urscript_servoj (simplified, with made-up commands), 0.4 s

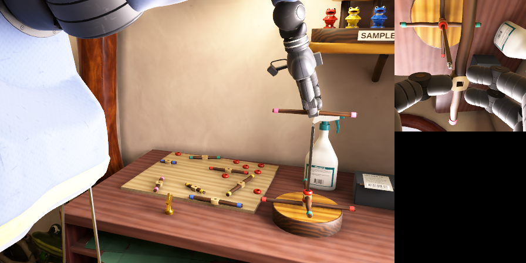R joints 126 60 -127 126 -82 -10 141, 659 -460 317, 24 -25 -94, 96 20 20, 15, tips 0 -21 159, 15 16 160, -15 17 160. Torso joints 773. Base. Camera -331 -591 524, 87 42 -27, 43 -90 0
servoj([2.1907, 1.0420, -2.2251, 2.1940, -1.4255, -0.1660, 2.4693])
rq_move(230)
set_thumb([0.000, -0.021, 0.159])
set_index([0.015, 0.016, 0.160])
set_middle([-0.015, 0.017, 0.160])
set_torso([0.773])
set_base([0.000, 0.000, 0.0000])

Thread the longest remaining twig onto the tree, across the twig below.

servoj([2.1674, 1.0623, -2.2296, 2.2163, -1.4072, -0.2089, 2.4531])
rq_move(255)
set_thumb([0.000, -0.018, 0.157])
set_index([0.015, 0.013, 0.159])
set_middle([-0.015, 0.014, 0.159])
set_base([0.000, 0.000, 0.0003])
